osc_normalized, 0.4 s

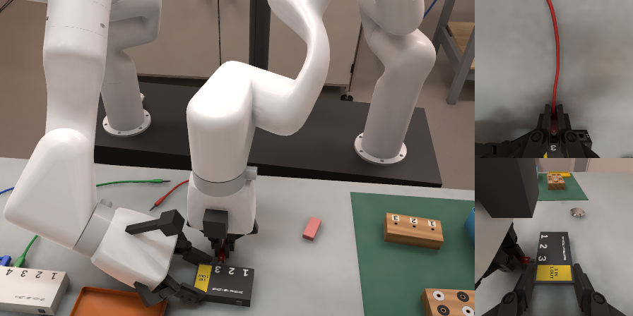R 571 -14 28, -2 85 -53, 100 3 0, 54. L 503 21 29, 0 0 -100, -2 100 0, 9. Camera 933 119 620, -73 -12 -68, -17 99 0

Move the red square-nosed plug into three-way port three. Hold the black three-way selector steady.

[-0.004, 0.002, 0.000, 0.000, 0.000, 0.000, -0.02, 0.029, -0.003, 0.000, -0.002, 0.014, 0.001, 1.00]
